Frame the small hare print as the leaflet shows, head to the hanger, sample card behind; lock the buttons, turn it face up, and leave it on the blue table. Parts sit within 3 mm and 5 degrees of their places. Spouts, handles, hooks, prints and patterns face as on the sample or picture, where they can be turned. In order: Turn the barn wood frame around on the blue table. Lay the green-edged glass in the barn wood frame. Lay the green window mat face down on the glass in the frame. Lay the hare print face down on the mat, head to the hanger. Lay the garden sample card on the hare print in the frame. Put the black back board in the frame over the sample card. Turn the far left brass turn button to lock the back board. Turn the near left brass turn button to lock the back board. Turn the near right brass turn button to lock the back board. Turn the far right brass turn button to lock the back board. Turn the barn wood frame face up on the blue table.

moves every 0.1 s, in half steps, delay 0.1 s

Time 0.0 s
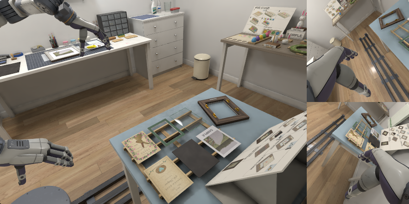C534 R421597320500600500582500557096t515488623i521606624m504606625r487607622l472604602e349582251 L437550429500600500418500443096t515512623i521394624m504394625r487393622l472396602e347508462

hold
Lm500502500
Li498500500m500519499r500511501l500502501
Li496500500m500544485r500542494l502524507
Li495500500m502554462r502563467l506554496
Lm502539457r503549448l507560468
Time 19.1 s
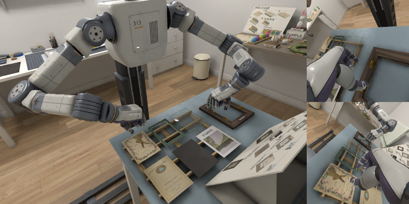C534 R479607368517598512580479556019t515523625i515570625m506544575r490540566l479539559e381575383 L568622412504600501600496494035t515488625i515420625m506457574r490460566l479461560e602573486

L415452475505462479500t500491500
L398462471508462478500t500501500i500501500
L395474469508462478500t501491498i501513498m500500499r500500499l500500499
L395488469506462480500t500497500i500503500m500499500r499500500l500501500
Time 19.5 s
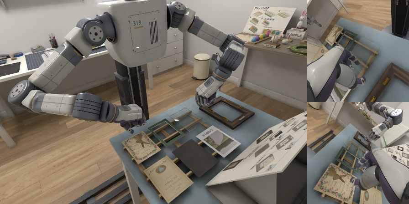C534 R479606369517598512580479557019t515523625i515570625m506544575r490540566l479539559e381575383 L551613408518598508596480520024t515481625i515427625m506457574r490460566l479461560e601572479

L394500470505460479500t501486497i501512497m500500499r500500499l500500499
L397520473505460479500t500500501i500496501m500500501r500500501l501500500
L407538472505462479500
L436554480504470483500
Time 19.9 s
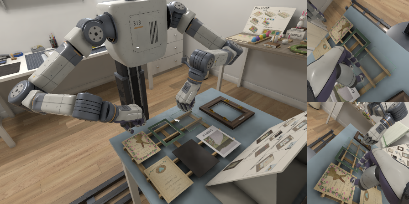C534 R479606369517598512580479557019t515523625i515570625m506544575r490540566l479539559e381575382 L531614402529594518583466544013t515473624i516434625m506457574r490460566l479461559e593575463

L465556491502480490500
L488538499501490496500t500501500
L497514501
hold
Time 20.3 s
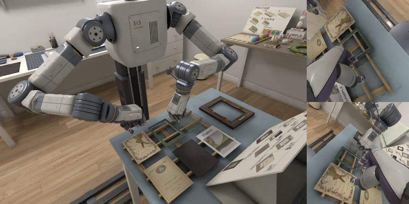C534 R479606369517598512580479557019t515523625i515570625m506544575r490540566l479539559e381575382 L524623401533591524574459553018t515476625i516430626m506457574r490460566l479461559e585581456

hold
L500514500
L500528500
L502532501
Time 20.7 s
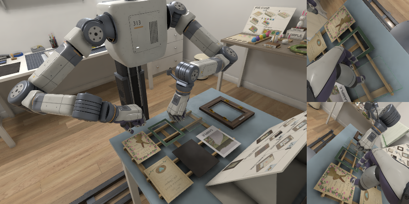C534 R479607368517598512580479556019t515523625i515570625m506544575r490540566l479539559e381575383 L524625401533591523575459553018t515476625i516430626m506457574r490460566l479461559e585581456

L502524501
L507516505
L512512508
L512512508502500497500
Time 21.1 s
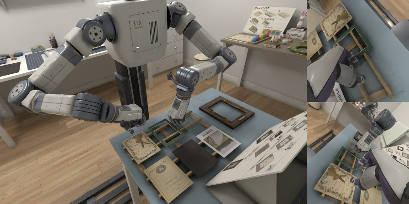C534 R479607368517598512580479556019t515523625i515570625m506544575r490540566l479539559e381575383 L525629401533591523575459553018t515476625i516430626m506457574r490460566l479461559e585583458

L509514508505500493500i499500500
L507512507507500490500
L508508506509500487500
L508504503511500484500
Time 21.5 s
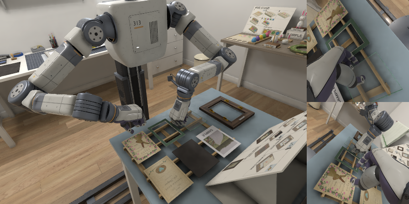C534 R479606369517598512580479556019t515523625i515570625m506544575r490540566l479539559e381575383 L527632403538589527572454551018t515476625i515430626m506457574r490460566l479461559e585583459

L503500502515500479500
L502498501516500480500
L500498500514500483500
hold
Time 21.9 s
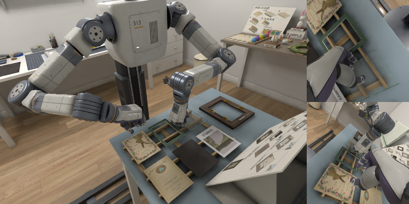C534 R479607368517598512580479557019t515523625i515570625m506544575r490540566l479539559e381575383 L528631404549580535565440546018t515476625i515430626m506457574r490460566l479461559e582581452

hold
hold
L500500500501498498500t500494500i500506500
L500498500502498497500
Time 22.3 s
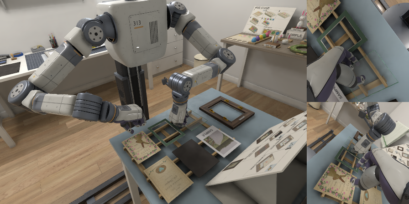C534 R479606369517598512580479557019t515523625i515570625m506544575r490540566l479539559e381575383 L528631404551578537564437545018t515476625i515430626m506457574r490460566l479461559e580581450

L498494499503500495500t500494500i500501500
L498492499505500493500t500495500
L497492498505500493500t500495500
L497492498506500492500t500495500e492488480
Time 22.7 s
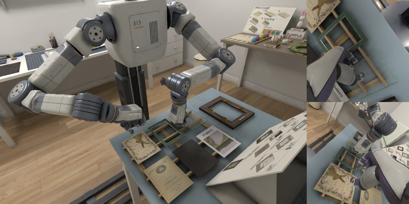C534 R479606369517598512580479556019t515523625i515570625m506544575r490540566l479539559e381575382 L528630404554575539561433544009t515469625i515432626m506457574r490460566l479461559e579580448

L497492498506500492500t500495500e494482477
L498492499505500493500t500495500e498478479
L498496499503500495500t500495500e500480483
L498496499502500497500t500495500e500482486
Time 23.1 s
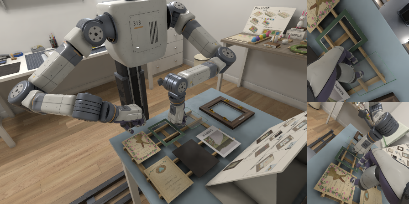C534 R479606368517598512580479557019t515523625i515570625m506544575r490540566l479539559e381575382 L528628403558571541557429541003t515462625i515432626m506457574r490460566l479461559e578577444

Lt500499499i500503499e501490491
Lt500496498i501508498m500500499r500499499l500500499
Lt501492496i502511497m500500497r500500497l500500497
Lt501491496i502511497m500500497r500500497
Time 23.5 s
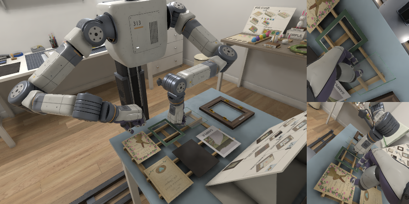C534 R479607369517598512580479556019t515523625i515570625m506544575r490540566l479539559e381575382 L528628403558570542556428541000t515458623i516437625m506457574r490460566l479461559e578575442

Li501507498m500500497r500500497l500500497
Lm500500497r500500497
Lt500495499m500500497r500500497l501499498
L500496500m500500497r500500497l501499498
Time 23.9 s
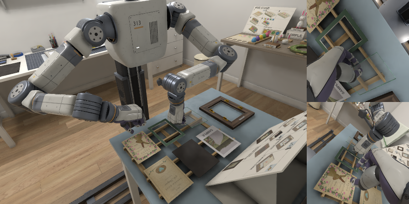C534 R479606369517598512580479557019t515523625i515570625m506544575r490540566l479539559e381575382 L528628403558570542556428541000t516455622i516440624m506456570r490460561l479461555e578575442

L500488500i500505499m500500497r500500497l500499498
L502476501m500500497l500500498e508484496
L502464501498500503500t501494498i501506499m500500497r500499498l500500498e519466494
L506448502492498512500m500500497l500499498e537458506
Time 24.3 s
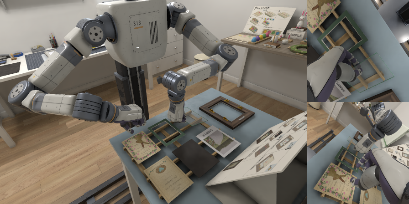C534 R479606368517598512580479557019t515523625i515570625m506544575r490540566l479539559e381575382 L528625404558570542557428541000t516455623i516440624m506456566r491460558l479460553e578574442

L514432505482498522500t501493497i501506498m500499498
L528420512477496530500i500506498r499499499
L541420518476496532500m500499499
L553430522477496533500r499499499
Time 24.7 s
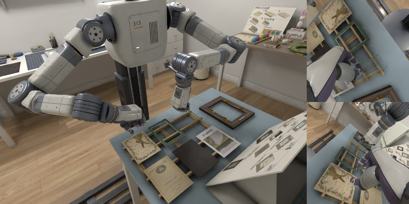C534 R479607368518598512580479556019t515523625i515570625m506544575r490540566l479539559e381575383 L531611405545583533566444550000t516454623i516441624m506455563r490459557l478459551e588567447

L563442522477496533500r500498499e562500614
L572456526477496533500e552504626
L580464529474496533500
L582474533474498533500
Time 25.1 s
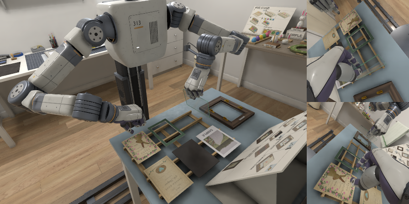C534 R479607368518598512580479556019t515523625i515570625m506544575r490540566l479539559e381575383 L544600409523596519575470559000t516454623i516441624m507455563r490457556l478458551e602566469

L582484533476498532500
L585492532477496533500
L586498530477496533500
L586504530476496532500
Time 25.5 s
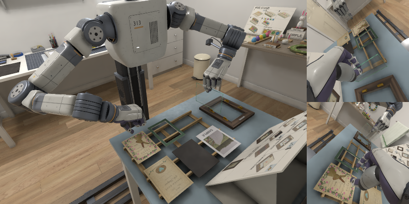C534 R479606369518598512580479556019t515523625i515570625m506544575r490540566l479539559e381575383 L560597414499600502577499563000t516454622i516441624m507455563r490457556l478458551e608563499

L587510533476496532500
L585516532476496532500
L583524531474498533500
L569528526474498533500
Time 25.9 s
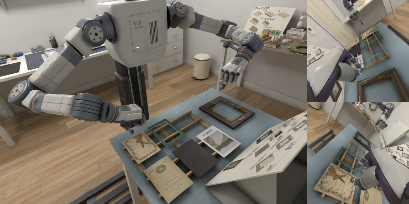C534 R479606369518598512580479556019t515523625i515570625m506544575r490540566l479539559e381575383 L577599420477596485572528563000t516454622i516441624m507455563r490457556l478459551e605560519

L550532520476496532500
L528526512480496525500
L509514504
hold
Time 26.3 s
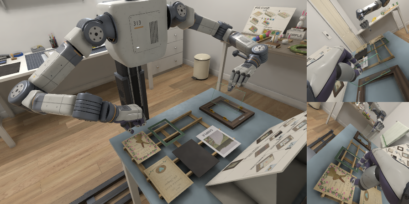C534 R479606369517598512580479556019t515523625i515570625m506544575r490540566l479539559e381575383 L585605423459586470563551559000t516454622i516441624m507455563r490457556l478459551e602564526

hold
hold
L502510504489506505500
L505520506480512508500
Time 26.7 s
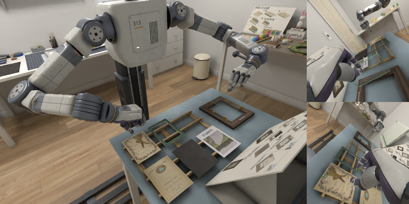C534 R479607368517598512580479556019t515523625i515570625m506544575r490540566l479539559e381575382 L585605423459586470563551558000t516454622i516441624m507455563r490457556l478458551e602564526

L507528507474514509500e490532486
L505526506477514508500
L499524502485510507500
L491522496
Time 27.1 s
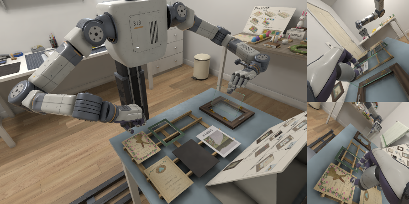C534 R479606368517598512580479556019t515523625i515570625m506544575r490540566l479539559e381575382 L586610424450577461564564543000t516454622i516441624m507455563r490457556l478459551e600570524

L490520493
L495518497t500494498i501507498
L496512502
L495504507
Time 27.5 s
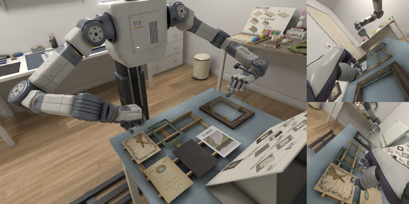C534 R479606368517598512580479556019t515523625i515570625m506544575r490540566l479539559e381575382 L585614423449576460564565542000t516454623i516441624m507455563r490457556l478459551e598574522

L498502503502500501500
L501504498503502502500
L503506492505504503500
L503506492507504505500
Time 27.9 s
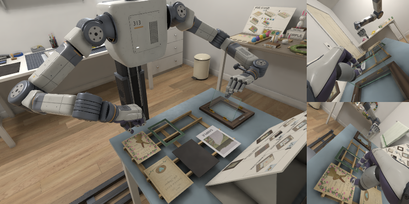C534 R479606369517598512580479556019t515523625i515570625m506544575r490540566l479539559e381575382 L584614423448576462564565542000t515455623i516441624m507455563r490457556l478459551e598574522

L502504494
L499502497
hold
hold
